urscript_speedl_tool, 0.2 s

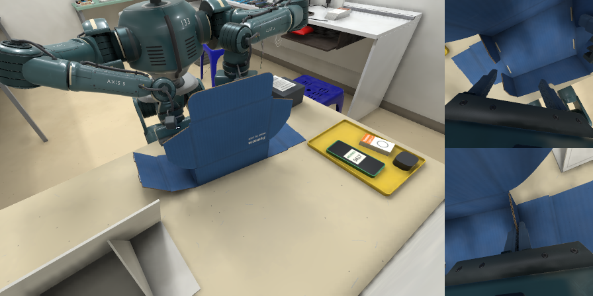R -130 470 455, 22 89 -41, -89 1 -46, 3. L 19 389 577, 0 100 0, -99 0 17, 88. Base. Camera 518, -4 68 73, 100 7 0

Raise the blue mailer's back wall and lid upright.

speedl(in_tool([0.000, 0.000, 0.000, 0.00, 0.00, 0.00]), a=5) # right
rq_move(244) # right
speedl(in_tool([-0.043, -0.041, -0.009, 0.00, 0.00, 1.49]), a=5) # left
rq_move(51) # left
set_base([0.000, 0.000, 0.00])
